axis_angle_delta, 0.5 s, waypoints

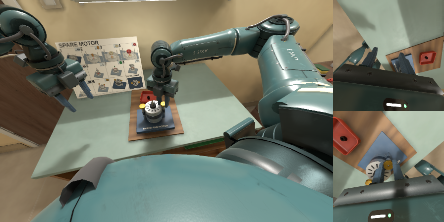R 402 -194 127, 1 -1 -100, -82 -57 0, 23. L 476 84 210, 0 0 -100, 57 -82 0, 59. Base. Head -29 50. Camera 97 -38 481, 56 -32 -76, -49 -87 0

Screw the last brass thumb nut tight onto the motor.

right position: -0.1 -0.1 0.0; rotation: 0.02 -0.03 -1.00 22.9; gripper: 0.0
left position: 0.0 0.0 0.0; rotation: 0.22 -0.56 -0.80 0.1
head: 0.0 -0.1
